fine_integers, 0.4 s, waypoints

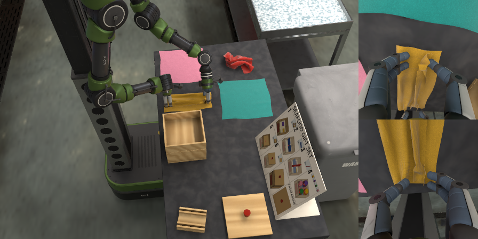R 237 -57 40, 0 0 -100, 0 -100 0, 36, tips 0 -27 145, 12 26 146, -12 26 146. L 445 -52 27, 0 0 -100, 1 -100 0, 36, tips 0 27 145, 12 -26 147, -12 -26 147. Base. Camera 300 -1272 1566, -1 58 -81, 99 -8 -7
23731,-5714,3990,31404,73,30,3582,0,-2708,14508,1152,2599,14630,-1152,2569,14630,44512,-5155,2708,31412,141,9,3605,0,2697,14546,1151,-2605,14687,-1151,-2631,14653,0,0,0

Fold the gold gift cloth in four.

23626,-5860,4052,31398,74,20,1923,0,-1608,14508,1151,1499,14630,-1152,1469,14630,44499,-5224,2742,31407,132,9,2643,0,2197,14546,1151,-2005,14687,-1151,-2131,14653,-1,-13,0
